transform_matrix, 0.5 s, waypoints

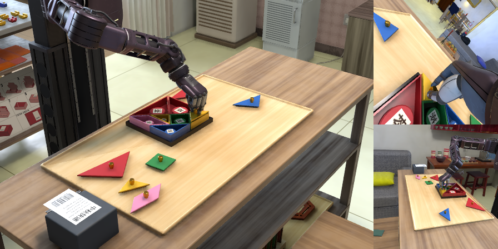R 524 -44 63, 0 0 -100, 99 15 0, 4, tips 13 26 104, 13 47 106, 6 38 52, -9 35 47, -18 35 42. Base. Camera 1377 -1167 838, -54 68 -51, 79 62 -1
matrix: -0.150 0.989 0.000 0.524 0.989 0.150 -0.004 -0.044 -0.004 0.000 -1.000 0.063; gripper: 0.004; thumb: 0.013 0.026 0.104; index: 0.013 0.047 0.106; middle: 0.006 0.038 0.052; ring: -0.009 0.035 0.047; little: -0.018 0.035 0.042
base: 0.000 0.000 0.000

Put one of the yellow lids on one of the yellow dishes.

matrix: -0.150 0.989 0.002 0.524 0.989 0.150 -0.004 -0.045 -0.004 0.001 -1.000 0.058; gripper: 0.000; thumb: 0.014 0.032 0.103; index: 0.014 0.041 0.104; middle: 0.006 0.038 0.053; ring: -0.008 0.035 0.047
